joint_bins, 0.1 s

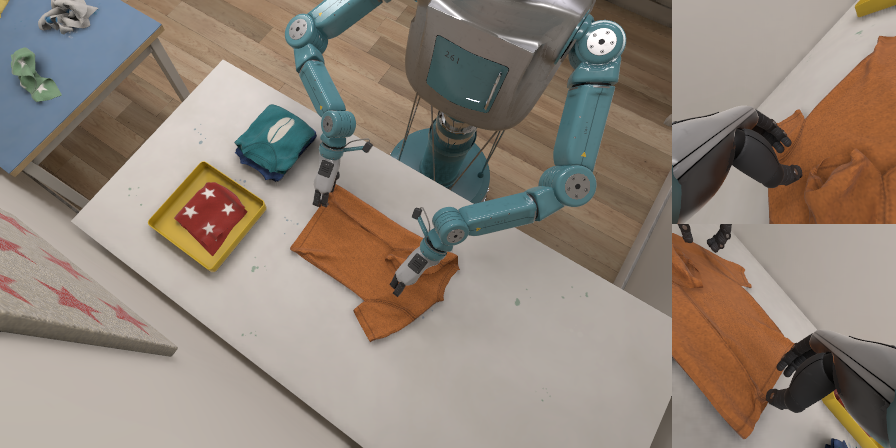R joints 60 40 -71 101 28 -63 56, 560 -160 63, 8 1 -100, 99 15 8, 31, tips 15 24 124, 21 70 125, 4 70 125. L joints 67 26 -69 74 34 -56 45, 652 143 66, 9 -1 -100, -99 13 -9, 32, tips 15 -23 124, 21 -70 126, 4 -70 126. Torso joints 308. Base. Camera 935 183 1196, -26 -23 -94, -56 83 -5

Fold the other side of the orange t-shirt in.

131 129 129 126 134 129 121 83 128 128 128 128 128 128 128 128 128 130 130 129 128 133 129 121 88 128 128 128 128 128 128 128 128 128 128 128 128 128
